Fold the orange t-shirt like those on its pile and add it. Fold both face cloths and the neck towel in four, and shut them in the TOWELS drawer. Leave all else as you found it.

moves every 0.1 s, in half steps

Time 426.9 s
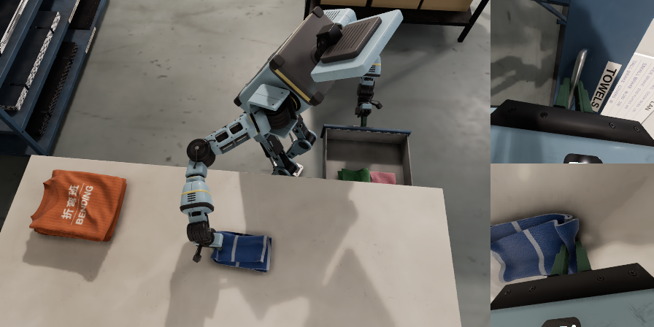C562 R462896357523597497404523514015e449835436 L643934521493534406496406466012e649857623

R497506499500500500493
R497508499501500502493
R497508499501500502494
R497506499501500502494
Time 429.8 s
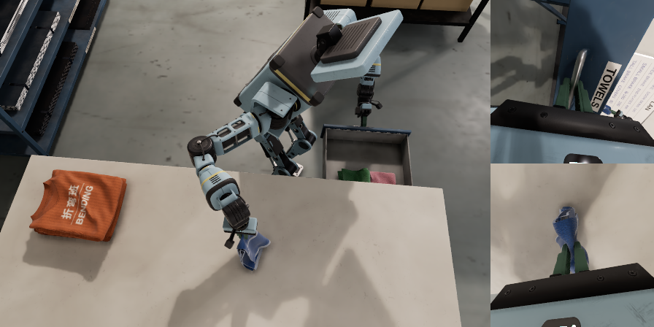C562 R492845355508599492401509514009e453814425 L643934521493534406496406466012e649857624

R560450496497500499500e521468474
R563452497497500499500e522466476
R563458497496500501500e524472475
R563464497e527478472
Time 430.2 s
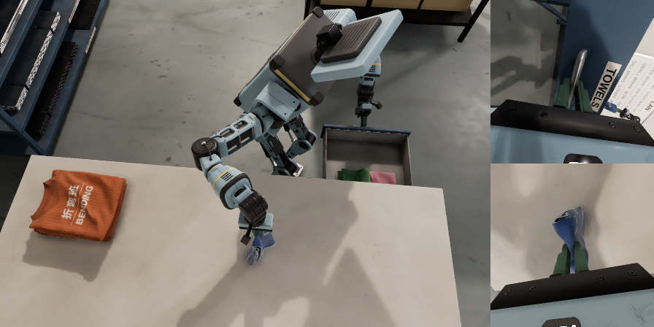C562 R506835354508599489401509513009e458807420 L643934521493534406496406466012e649857623

R564470496497500499500e529482471
R564480496497498499500
R564488499497498499500
R565494500496500498500
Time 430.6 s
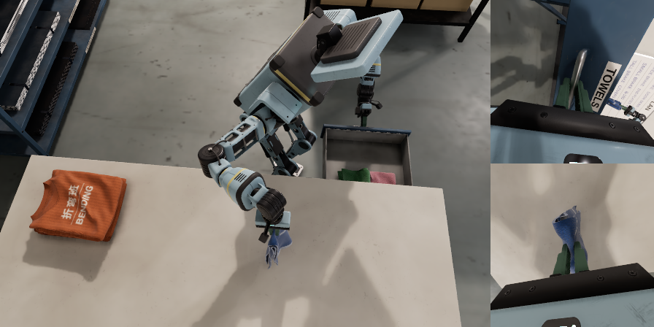C562 R520831353508599488401510513009e465805412 L643934521493534406496406466012e649857624

R566496502496500498500
R568496505496498498500
R569498507498498497500
R573498509498498497500
